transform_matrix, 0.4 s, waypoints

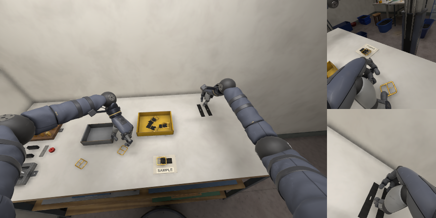R 718 -250 73, -3 11 -99, 99 10 -2, 13, tips 15 27 124, 15 66 126, 6 44 74, -10 41 66, -21 39 60. L 440 207 55, -38 19 -91, 45 89 0, 28, tips 16 -17 107, 16 -76 108, 6 -44 74, -10 -40 66, -22 -39 60. Base. Head 0 46. Camera 131 -1 621, 69 0 -72, 0 -100 0
right matrix: -0.102 0.994 -0.028 0.718 0.988 0.104 0.111 -0.250 0.113 -0.016 -0.993 0.073; gripper: 0.013; thumb: 0.015 0.027 0.124; index: 0.015 0.066 0.126; middle: 0.006 0.044 0.074; ring: -0.010 0.041 0.066; little: -0.021 0.039 0.060
left matrix: -0.808 0.455 -0.376 0.440 0.414 0.891 0.188 0.207 0.420 -0.004 -0.908 0.055; gripper: 0.028; thumb: 0.016 -0.017 0.107; index: 0.016 -0.076 0.108; middle: 0.006 -0.044 0.074; ring: -0.010 -0.040 0.066; little: -0.022 -0.039 0.060
base: 0.000 0.000 0.000
head: 0.001 0.804

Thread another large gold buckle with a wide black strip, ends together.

right matrix: -0.102 0.994 -0.028 0.718 0.988 0.104 0.110 -0.250 0.113 -0.016 -0.994 0.016; thumb: 0.014 0.028 0.124; index: 0.015 0.066 0.125
left matrix: -0.807 0.456 -0.376 0.441 0.415 0.890 0.190 0.205 0.421 -0.002 -0.907 0.000; thumb: 0.017 -0.016 0.107; middle: 0.007 -0.044 0.073; ring: -0.010 -0.040 0.065; little: -0.021 -0.039 0.060
